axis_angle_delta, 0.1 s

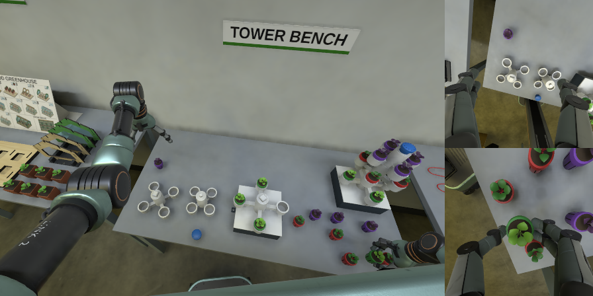R 199 -607 796, 7 12 -99, 86 -50 0, 38, tips 0 -28 146, 12 28 147, -12 28 147. L 656 236 1031, 0 0 -100, 0 -100 0, 126, tips 0 75 145, 12 -74 147, -12 -74 147. Base. Head -5 52. Camera 128 -9 1634, 61 -5 -79, -9 -100 0

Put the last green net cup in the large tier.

right position: 2.0 2.3 4.2; rotation: 0.30 0.95 -0.01 0.5; gripper: 2.4; thumb: 0.0 1.0 -0.2; index: 0.0 -0.8 -0.2; middle: 0.0 -0.7 -0.2
left position: 0.0 0.0 0.0
base: 0.0 0.0 0.0
